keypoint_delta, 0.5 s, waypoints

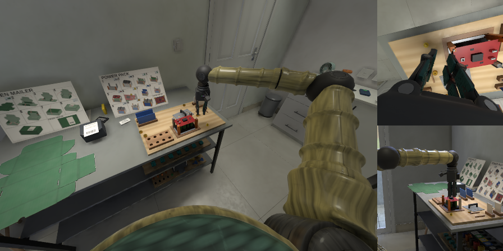R 78 471 661, -1 100 0, -100 -1 0, 26. Camera 618, 0 67 74, 100 0 0

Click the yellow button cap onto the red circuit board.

R555564515499499487503500512
